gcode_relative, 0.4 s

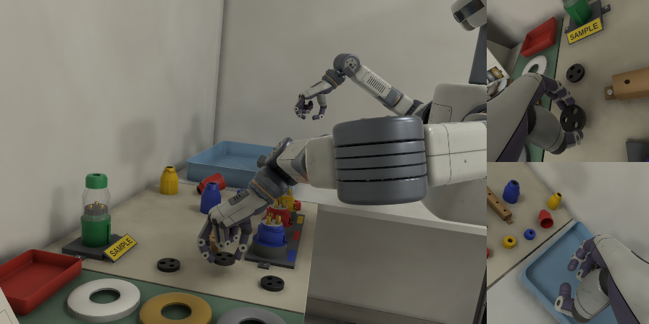R 418 -435 1034, 1 0 -100, 97 26 1, 10, tips 17 29 106, 18 65 108, 7 44 74, -10 40 66, -21 40 59. L 526 213 821, 1 1 -100, -91 -42 -1, 38, tips 15 -20 124, 24 -73 126, 6 -74 125, -10 -42 57, -22 -41 52. Camera 374 938 1171, 17 -96 -21, -98 -20 9

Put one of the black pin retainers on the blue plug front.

T2 G91 G1 X-9.3 Y-15.2 Z59.6 A0.0 B0.0 C-20.0 S23.5
